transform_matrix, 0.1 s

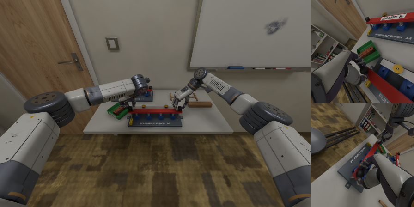R 648 -155 96, 0 1 -100, -21 98 1, 27, tips 15 25 124, 23 67 125, 7 67 126, -10 40 66, -21 39 60. L 648 161 95, 0 0 -100, -46 -89 0, 27, tips 15 -25 124, 24 -66 126, 7 -67 125, -10 -40 66, -21 -39 60. Base. Head 0 38. Camera 137 -1 530, 79 0 -62, 0 -100 0
right matrix: -0.977 -0.213 -0.001 0.648 -0.213 0.977 0.006 -0.155 -0.001 0.006 -1.000 0.096; gripper: 0.027; thumb: 0.015 0.025 0.124; index: 0.023 0.067 0.125; middle: 0.007 0.067 0.126; ring: -0.010 0.040 0.066; little: -0.021 0.039 0.060
left matrix: 0.886 -0.463 0.003 0.648 -0.463 -0.886 -0.003 0.161 0.004 0.001 -1.000 0.095; gripper: 0.027; thumb: 0.015 -0.025 0.124; index: 0.024 -0.066 0.126; middle: 0.007 -0.067 0.125; ring: -0.010 -0.040 0.066; little: -0.021 -0.039 0.060
base: 0.000 0.000 0.000
head: 0.003 0.666

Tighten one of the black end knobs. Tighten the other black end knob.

right matrix: -0.911 -0.412 0.000 0.648 -0.412 0.911 0.002 -0.155 -0.001 0.002 -1.000 0.096; gripper: 0.020; thumb: 0.015 0.028 0.124; index: 0.023 0.063 0.125; middle: 0.006 0.064 0.125; ring: -0.010 0.040 0.065
left matrix: 0.964 -0.266 0.002 0.647 -0.266 -0.964 -0.002 0.161 0.003 0.001 -1.000 0.094; gripper: 0.020; thumb: 0.015 -0.028 0.124; index: 0.024 -0.064 0.126; middle: 0.007 -0.063 0.125
